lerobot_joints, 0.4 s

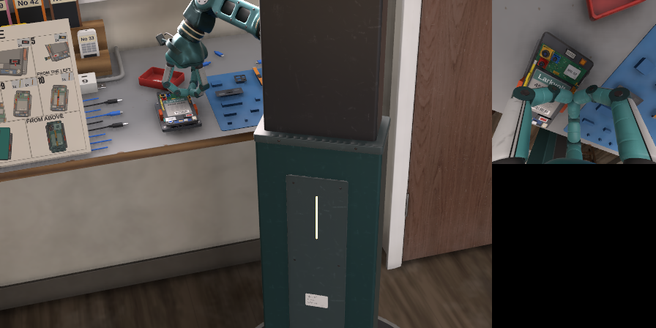R joints -60 13 81 35 -75 116, 235 389 35, 1 1 -100, 51 -86 0, 2, tips 0 -11 137, 7 4 137, -7 4 136. Torso joints 821. Base. Camera -1395 -237 979, 80 24 -55, 26 -96 -5
{"j1.pos": -60.1, "j2.pos": 13.4, "j3.pos": 81.1, "j4.pos": 35.0, "j5.pos": -74.8, "j6.pos": 115.5, "grip.pos": 1, "thumb_x.pos": 0.0, "thumb_y.pos": -11.2, "thumb_z.pos": 136.7, "index_x.pos": 6.9, "index_y.pos": 4.0, "index_z.pos": 136.8, "middle_x.pos": -6.9, "middle_y.pos": 4.0, "middle_z.pos": 136.4, "t1.pos": 821.4, "forward.pos": 0.0, "left.pos": 0.0, "turn_left.pos": 0.0}

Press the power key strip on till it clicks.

{"j1.pos": -60.5, "j2.pos": 13.4, "j3.pos": 80.1, "j4.pos": 34.1, "j5.pos": -72.9, "j6.pos": 116.6, "grip.pos": 0, "thumb_x.pos": 0.0, "thumb_y.pos": -7.8, "thumb_z.pos": 134.5, "index_x.pos": 3.4, "index_y.pos": 2.3, "index_z.pos": 133.7, "middle_x.pos": -3.2, "middle_y.pos": 2.2, "middle_z.pos": 134.2, "t1.pos": 821.4, "forward.pos": 0.1, "left.pos": 0.0, "turn_left.pos": 0.0}
